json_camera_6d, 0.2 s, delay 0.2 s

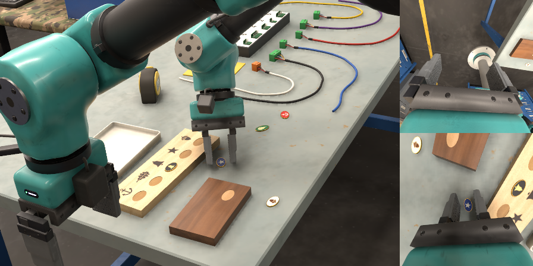R 38 43 1108, 9 100 1, -100 9 2, 31. L -141 112 707, 9 85 52, 50 -49 72, 94. Camera 1452, -9 -85 -52
{"right": {"position": [0.038, 0.043, 1.108], "rotation": [-0.017, 0.012, -1.000, -0.996, 0.087, 0.018], "gripper": 0.031}, "left": {"position": [-0.141, 0.112, 0.707], "rotation": [-0.862, -0.194, 0.468, 0.498, -0.488, 0.717], "gripper": 0.094}}

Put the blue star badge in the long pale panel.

{"right": {"position": [0.038, 0.045, 1.109], "rotation": [-0.017, 0.013, -1.000, -0.996, 0.087, 0.018], "gripper": 0.015}, "left": {"position": [-0.141, 0.112, 0.707], "rotation": [-0.862, -0.193, 0.468, 0.498, -0.488, 0.717], "gripper": 0.094}}
